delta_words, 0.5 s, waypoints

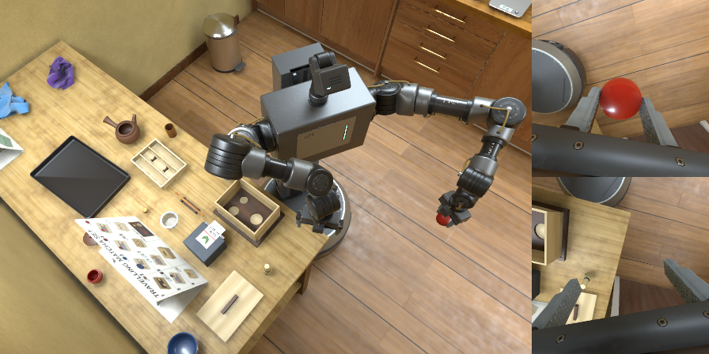R 109 1165 428, 1 100 4, 97 0 -23, 110. L 608 1389 540, 0 100 0, 36 0 -93, 53. Base. Camera 1453, -4 88 47, 100 5 0

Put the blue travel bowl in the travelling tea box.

R left 60 down 30 near 80 tipaway 3 cw 55 tipright 2 L right 1 down 1 away 1 tipaway 0 close 3 B500500499
